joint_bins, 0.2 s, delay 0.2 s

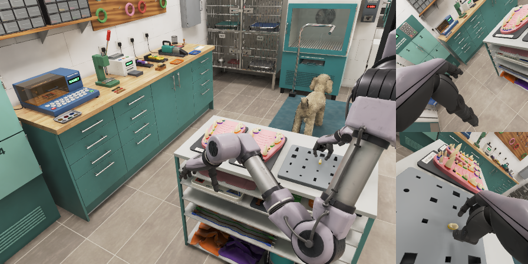R joints -25 14 101 12 -39 5, 328 -342 63, 0 3 -100, 100 -2 0, 20, tips 15 22 124, 23 70 126, 5 44 74, -11 40 66, -27 38 59. L joints -6 35 124 25 -76 19, 445 380 297, 0 0 -100, -100 0 0, 96, tips 15 12 123, 26 -105 124, 5 -106 125, -16 -106 122, -40 -102 103. Torso joints 702. Base. Camera -77 859 922, 64 -57 -52, -69 -72 -5

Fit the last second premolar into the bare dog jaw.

130 126 121 129 133 125 24 128 130 128 128 124 128 128 128 128 128 128 128 128 128 128 128 128 128 128 128 128 255 128 128 128 128 128 128 128 128 128 128 128 128 128 128 128 128 128 128 128
